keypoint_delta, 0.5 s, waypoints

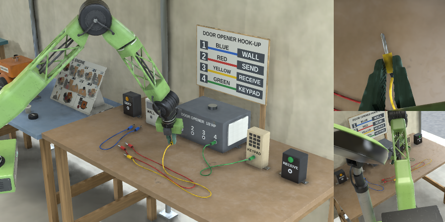R 5 1029 2146, 10 93 36, 96 1 -29, 12. Base. Camera 1880, -1 38 93, 100 2 0

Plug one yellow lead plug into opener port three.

R573508530556499484523499474 B500500500
